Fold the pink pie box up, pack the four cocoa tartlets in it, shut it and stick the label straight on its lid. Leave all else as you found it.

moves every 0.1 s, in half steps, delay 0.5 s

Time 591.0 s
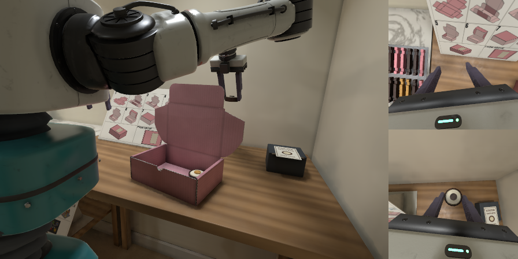C514 R540516452524588540586500449057e544466352 L394534461503596527599500489080e329461403

B441504439
R498498498 B444503442
B451503448
B460502458
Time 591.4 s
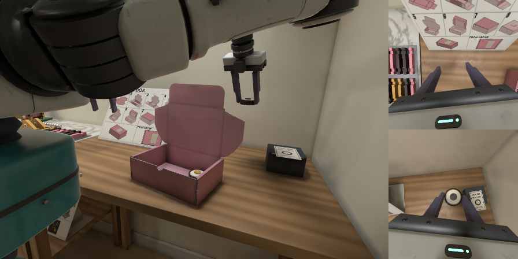C514 R552516420529588537579500439057e544466322 L408534447506596526597500477080e337461397

R499502504 L499502504 B471501470
B484500483
R499502508 L499504504
hold
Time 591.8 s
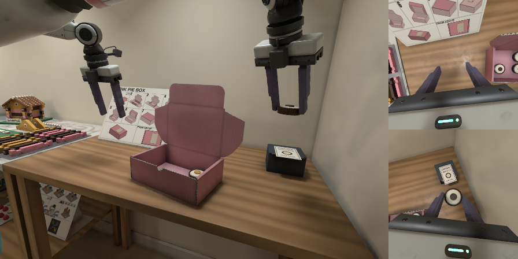C514 R563515367535588532567500425057e537467272 L427533420511596525591500460080e347461385

R501502504
hold
hold
hold
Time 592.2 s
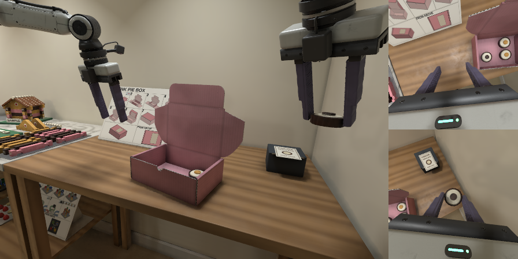C514 R564515338538588528559500419057e529467246 L434533404513596524587500451080e352461378

hold
R466526516500496500500 L500500500500500500528
R430552532500492500500
R420562540500490500500
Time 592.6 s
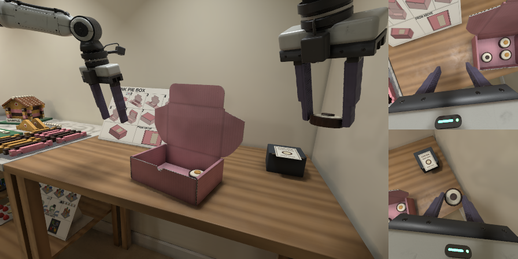C514 R565516340538588528559500419057e529467247 L434533405513596524587500451080e351461378

R422560540500488500500e499504531
R422560540500488500500e496500535
R419560538500490502500
R421560538500490502500
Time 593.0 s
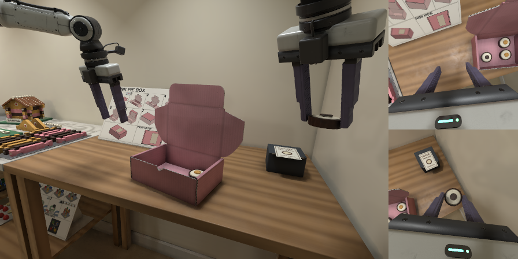C514 R559520342538588528560500420057e529468249 L434533405513596524587500451080e351461378

R422558540500490502500
R422556542500490500500e487506557
R421552546500488500500e482504562
R420538556502488502500e477510569
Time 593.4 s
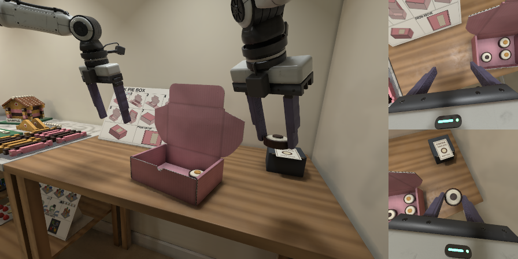C514 R544532350536588531566499425057e529468255 L434533405513596524587500451108e351461378

R424522568502490502500e470508574
R427508573500490500500e460504578
R428502577500490500500e454504577
R430506579502490500500e452510573
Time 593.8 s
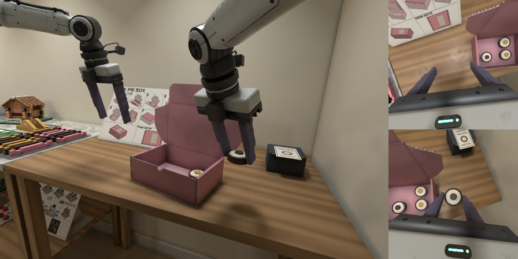C514 R524546360533588533572499431057e526471270 L434533405513596524587500451108e351461378

R432516577502488500500e449518570
R437536572502488500500e450530563
R442552567502490500500e449540559
R446564562502490500500e448546553
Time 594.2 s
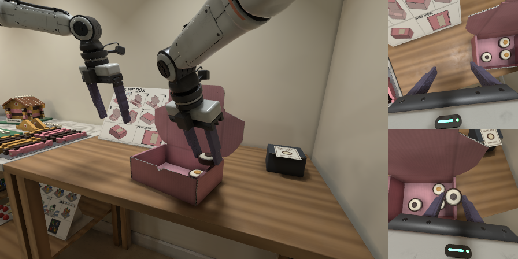C514 R509551373530588536577500436057e520472283 L434533405513596524587500451108e351461378

R451566555502490500500e449552547
R471556533e466538528
R494540511
R504524499
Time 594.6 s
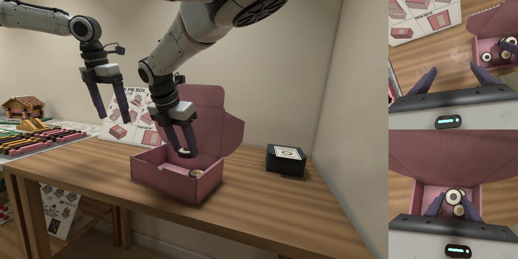C514 R494555390527588538582500442057e508476300 L434533405513596524587500451108e351461378

R502514498500498502515
R502506500
R500502500500500500500
hold
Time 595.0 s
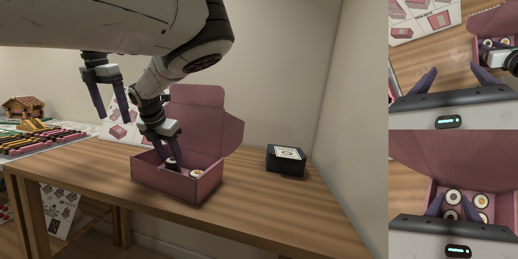C514 R483569401525588540585499447057e497486310 L434534405513596524587500451108e351461378

hold
hold
hold
hold
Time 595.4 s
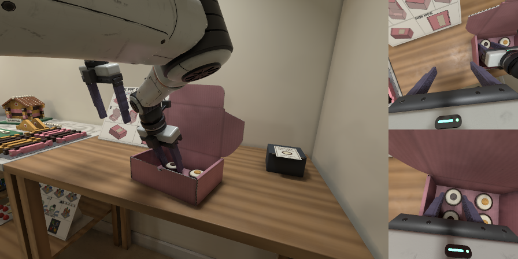C514 R484573401524588540586501448057e498488310 L434533405513596524587500451108e351461378

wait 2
R500492500
R500458500496494499500
R500420500491486497500
R500404500489482498500
R502402500490482500500e499452494
R502402500490484500500e493452495
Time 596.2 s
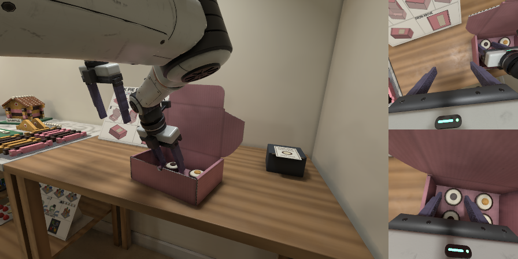C514 R484573401524588540585500448072e498488310 L434533405513596524587500451108e351461378

R504404497489484498512e491458495
R511414484489484498500e502462487
R527426467491484497527e520464474 L504498501500502500500
R548452449491484497500e542474458 L531486505503512504500
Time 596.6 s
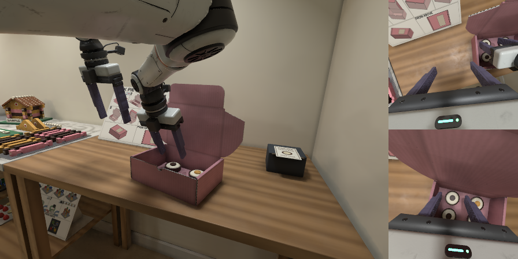C514 R484555401521590537590496458072e498478308 L434533405513596524587500451108e351461378

R561474439489484498531e552484449 L561472510507524505500
R570472446490484500500e545486454 L573468514509528505500
R573456463489484498500 L571468514507528505500
R570442484489484498500 L569466515507530505500
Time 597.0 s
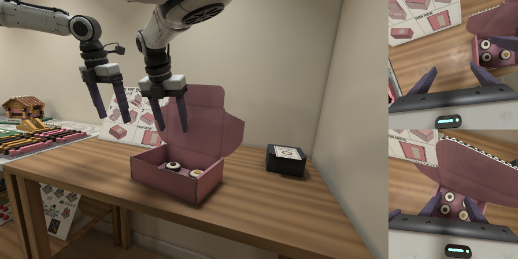C514 R485537400518592533595493468072e498471306 L434533405513596524587500451108e351461378

R571438498489484498500 L570468517509530505500
R578454503489484498500 L571468514509528505500
R580474503489484498500 L573466514509528507500
R551490501 L574466516511528504500
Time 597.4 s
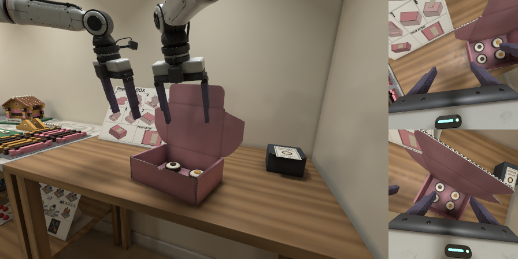C514 R498528388516594530598490481108e508467296 L445528407514596525578505438108e362460377

R518498501 L567470515509526505500
R502500502 L538480510507516503500
L513494504504506499500
hold
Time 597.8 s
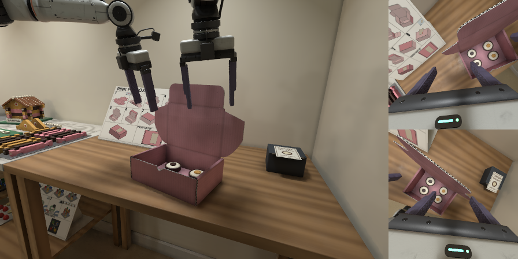C514 R514516386513596524599488495108e507465296 L461521410516595527562511422108e378461373

hold
L500498500
hold
R500498502
